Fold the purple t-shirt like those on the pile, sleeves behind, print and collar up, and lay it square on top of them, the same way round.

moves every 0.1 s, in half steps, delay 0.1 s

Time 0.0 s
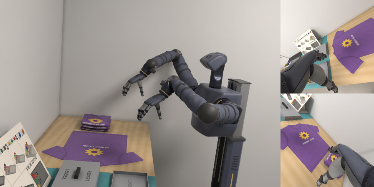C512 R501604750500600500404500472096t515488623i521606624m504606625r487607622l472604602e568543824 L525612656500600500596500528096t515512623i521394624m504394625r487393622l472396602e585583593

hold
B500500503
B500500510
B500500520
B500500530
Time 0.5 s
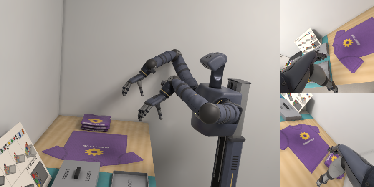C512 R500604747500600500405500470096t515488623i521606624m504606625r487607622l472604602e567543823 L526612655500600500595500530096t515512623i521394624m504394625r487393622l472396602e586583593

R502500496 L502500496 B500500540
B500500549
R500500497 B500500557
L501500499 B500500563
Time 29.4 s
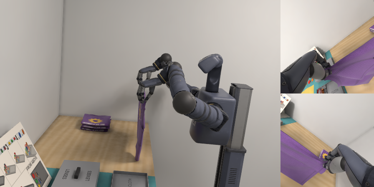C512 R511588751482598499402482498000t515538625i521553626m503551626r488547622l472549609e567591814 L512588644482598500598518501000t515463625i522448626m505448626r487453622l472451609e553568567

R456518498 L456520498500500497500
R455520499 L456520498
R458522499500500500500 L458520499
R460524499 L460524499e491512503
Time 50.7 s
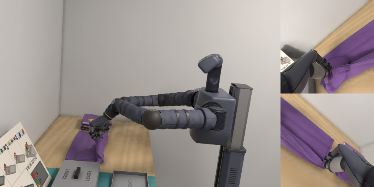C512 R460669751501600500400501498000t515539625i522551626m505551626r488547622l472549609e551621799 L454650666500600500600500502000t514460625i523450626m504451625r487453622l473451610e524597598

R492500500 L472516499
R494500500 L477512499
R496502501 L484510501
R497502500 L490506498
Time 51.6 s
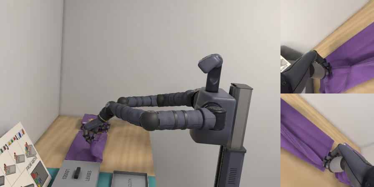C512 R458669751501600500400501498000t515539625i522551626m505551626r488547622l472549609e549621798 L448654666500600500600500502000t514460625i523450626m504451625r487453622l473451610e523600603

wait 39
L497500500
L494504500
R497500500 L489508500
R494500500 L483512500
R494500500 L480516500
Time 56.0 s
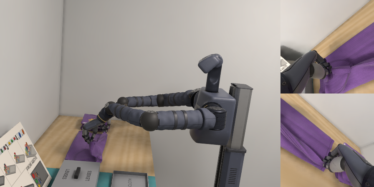C512 R458669751501600500400501498000t515539625i522551626m505551626r488547622l472549609e549621798 L446655665500600500600500502000t514460625i523450626m504451625r487453622l473451610e523601603

R494500500 L477520499
R494500500501500501500 L477520499
R494500500 L479520501
R496500501 L480522500
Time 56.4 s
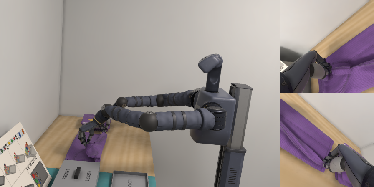C512 R457669751500600500400500498000t515539625i522551626m505551626r488547622l472549609e548621797 L441660665500600500600500502000t514460625i523450626m504451625r487453622l473451610e522604608

R494502500 L480524500
R494502500 L480524500
R494502500 L482522498
R494502500 L484522498
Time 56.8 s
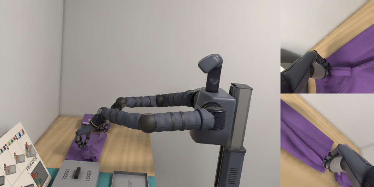C512 R456670751500600500400500498000t515539625i522551626m505551626r488547622l472549609e547621796 L437664665500600500600500502000t514460625i523450626m504451625r487453622l473451610e521606611

R496504498 L489520500
R497502500 L492514500
L494508500
R500500500
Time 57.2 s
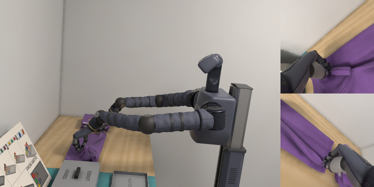C512 R455670751500600500400500498000t515539625i522551626m505551626r488547622l472549609e547622796 L434668665500600500600500502000t514460625i523450626m504451625r487453622l473451610e521609615

hold
hold
hold
hold
hold
hold
hold
hold
hold
hold
hold
hold
hold
hold
hold
hold
hold
hold
hold
hold
hold
hold
hold
hold
hold
Lt505466483
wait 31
L503500500
L506500500
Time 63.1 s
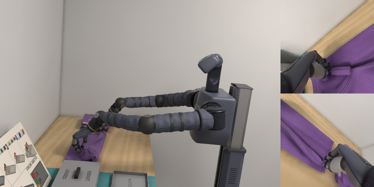C512 R455670751500600500400500498000t515539625i522551626m505551626r488547622l472549609e547622796 L434669665500600500600500502000t514460625i523450626m504451625r487453622l473451610e521609615

R503500500 L508502500
R503502500 L511502500e502494490
R503502500 L514502500e502492487
R503502500 L514500500501500499500
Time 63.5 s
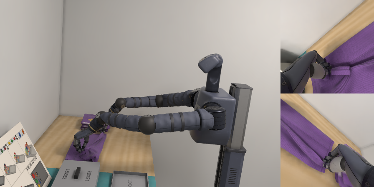C512 R455671751500600500400500498000t515539625i522551626m505551626r488547622l472549609e547622796 L436669665500600500600500502000t514460625i523450626m504451625r487453622l473451610e521608613

R504502502 L514502500
L514500500
R503500500 L511502500
L507502499
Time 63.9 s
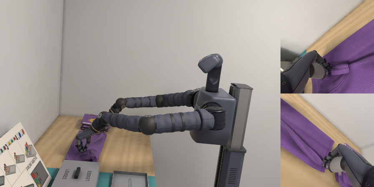C512 R456671751500600500400500498000t515539625i522551626m505551626r488547622l472549609e548622796 L439669665500600500600500502000t514460625i523450626m504451625r487453622l473451610e522608610

hold
hold
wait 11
L501496501
L504492502
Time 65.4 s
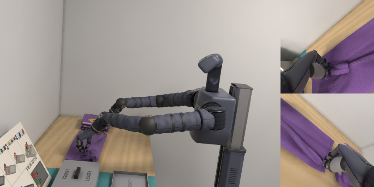C512 R456671751500600500400500498000t515539625i522551626m505551626r488547622l472549609e548622796 L440670665500600500600500502000t514460625i523450626m504451625r487453622l473451610e522608610

L508486500
L513482499
L516476499
L518472502
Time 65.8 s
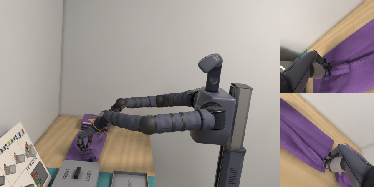C512 R456671751500600500400500498000t515539625i522551626m505551626r488547622l472549609e548622796 L441667665500600500600500502000t514460625i523450626m504451625r487453622l473451610e522607608

L520472500
L523472501
L525474501
L528474501
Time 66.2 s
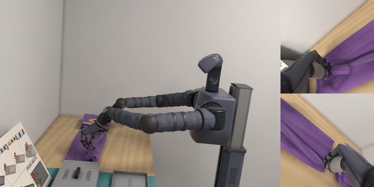C512 R456671751500600500400500498000t515539625i522551626m505551626r488547622l472549609e548622796 L445661665500600500600500502000t514460625i523450626m504451625r487453622l473451610e523604604

L532474502e505480482
L535474499500500500500
L537476501
L537478501
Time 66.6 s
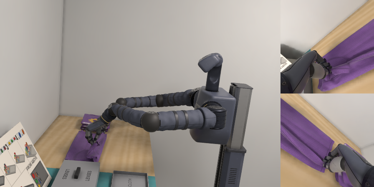C512 R456671751500600500400500498000t515539625i522551626m505551626r488547622l472549609e548621796 L453655665500600500600500502000t514460625i523450626m504451625r487453622l473451610e524600598

L527482502
L517488500
L503496500
L492504500
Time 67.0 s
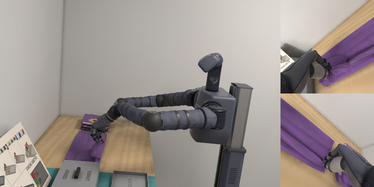C512 R456671751500600500400500498000t515539625i522551626m505551626r488547622l472549609e548621796 L458652666500600500600500502000t514460625i523450626m504451625r487453622l473451610e525599596

L477514499
L466520499
L462522501
L463524499
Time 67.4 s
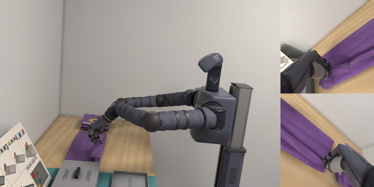C512 R456671751500600500400500498000t515539625i522551626m505551626r488547622l472549609e548621796 L454654666500600500600500502000t514460625i523450626m504451625r487453622l473451610e524600599

L468524498
L472524499
L475526499e494508520
L477528499
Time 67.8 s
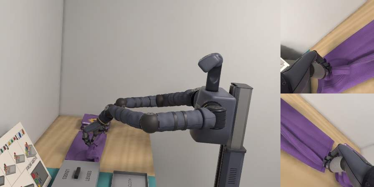C512 R456671751500600500400500498000t515539625i522551626m505551626r488547622l472549609e548621796 L446659665501600500600499502000t514460625i523450626m504451625r487453622l473451610e523604604

L480526500
L483528500
L486526500
L490522498
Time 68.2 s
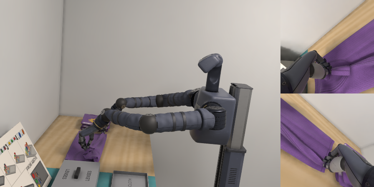C512 R456671751500600500400500498000t515539625i522551626m505551626r488547622l472549609e548622796 L442665666501600500600499502000t514460625i523450626m504451625r487453622l473451610e522606607

L493516498
L496510501
hold
hold
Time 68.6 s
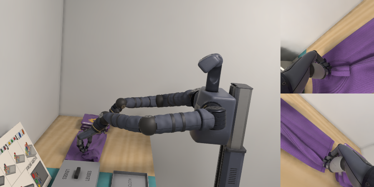C512 R456671751500600500400500498000t515539625i522551626m505551626r488547622l472549609e548622796 L440669665500600500600500502000t514460625i523450626m504451625r487453622l473451610e522608609

hold
L500500497
hold
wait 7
R497500500 L497500500
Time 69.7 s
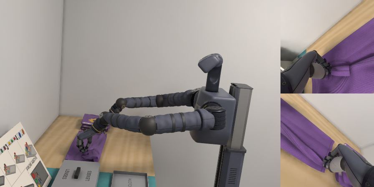C512 R456671751500600500400500498000t515539625i522551626m505551626r488547622l472549609e548622796 L440669665500600500600500502000t514460625i523450626m504451625r487453622l473451610e522608609

R494500500t504530486i497485493m500494496r499504500l499503501 L494500500t504473487i497515493m500506496r500497500l499497500
R493500498497500500500t502509495i499500498m499506498r499514502l499512501 L494500500t502492496i498499499m500494499r499487501l498490501
R493500498t501489499i500513500m499513500r499523502l499520501 L494500500t502512500i500485500m500484500r499477502l498480500
R494500500t502483500i503516499m500518500r500516500l501521500 L493500498t503518500i502483500m501480501r500484500l500479500
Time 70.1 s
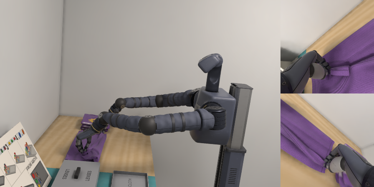C512 R455671751500600499400500498000t514540624i518555626m504554625r487555623l471556610e547622796 L439669665500600500600500502000t512459624i519447626m504446625r486446622l471446610e522609610

R493498498t501480501i502516499m500515501r501508499l501512499 L493500498t503521501i501483500m500484501r502492499l501487499
R493498498t500489500i501509499m500508500r501505498l501506499 L494500500t500510500i500491499m500493500r501495498l502494499
R494500497t500497500i501503500m500502500l501501499 L494500500
R496500498t500501500 L496500501
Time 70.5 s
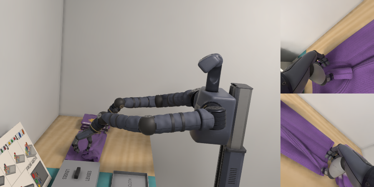C512 R453671751500600499400500498033t515522624i521571625m504571625r487568622l472572609e546622795 L438670665500600500600500502033t515478624i521430625m504429625r488432622l472429609e522609611

Rr500501500 L499500501t500499500i500500501r500499500l500499500
hold
hold
Li500501500
L499500499
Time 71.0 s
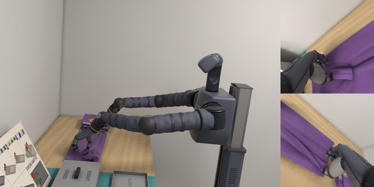C512 R453671751500600499400500498032t515523624i522571625m504570625r488571622l473572609e546622794 L437670665500600500600500502032t515477624i521430626m504430625r487430621l473428609e522609612

R497500500 L497500500
R493500498 L492500500
R486498497503502500500 L486500500499500501500
R480498497i499499500 L480500500
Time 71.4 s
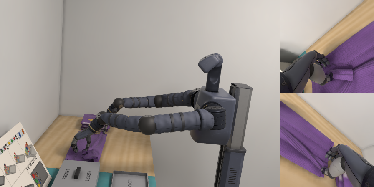C512 R451671750500600500400500499032t515523624i522571625m504570625r488571622l473572609e545622793 L435670665500600500600500502032t515477624i521430626m504430625r487430621l473428609e521609613

R476500495 L475500499
R472498494 L470498501
R466494494 L466494499
R470488492 L470488498
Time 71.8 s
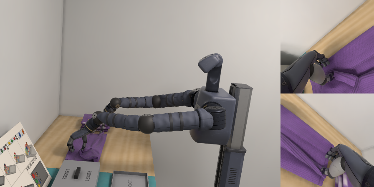C512 R446671749500600500400500499031t515523624i521570625m504570625r488571622l473572609e542622790 L430669665500600500600500502032t515477624i521430626m504430625r487430621l473428609e521610618

R480482494 L482482498500500503500
R489474497 L492474500500500506500
R493468496 L497468500500500508500
R496464496 L500464500500500508500
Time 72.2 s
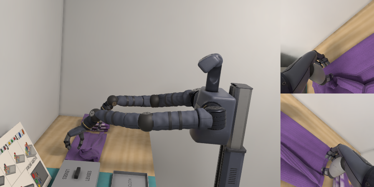C512 R442666748500600500400500499031t515523624i521570625m504570625r488571622l473572609e538620786 L426665665497600500600503502032t515477624i521430626m504430625r487430621l473428609e520608623

R499462499 L501462499500500508500e498478477
R500462500 L500464500e500474483
R500466500e497478506 L501466499
R503466500 L504466502
